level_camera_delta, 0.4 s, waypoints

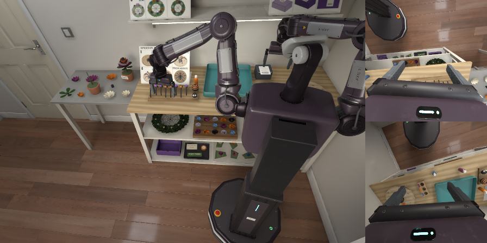R 455 623 943, 0 100 0, -96 0 29, 110. L -158 709 870, 0 100 0, -96 0 29, 110. Base. Camera 1031, -5 74 67, 100 7 0

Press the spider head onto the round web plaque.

R496502505499500499500 L496504505499500499500 B539566596
